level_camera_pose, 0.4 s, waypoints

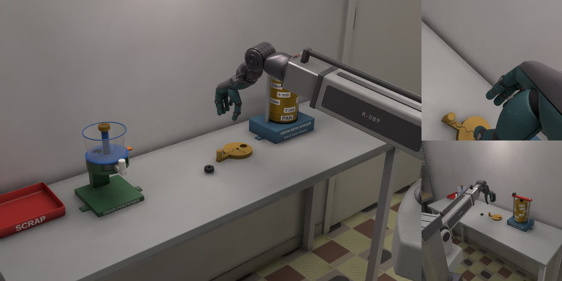R 48 602 1427, 0 100 2, -67 -1 74, 42, tips 15 19 122, 21 76 123, 4 76 123, -13 76 120, -27 78 107. Camera 765, 0 44 90, 100 0 0
R512651607500600502433499574042t500500500i500500500m500500500r500500500l500500500

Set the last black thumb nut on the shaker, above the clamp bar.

R506661599500600502411499545042
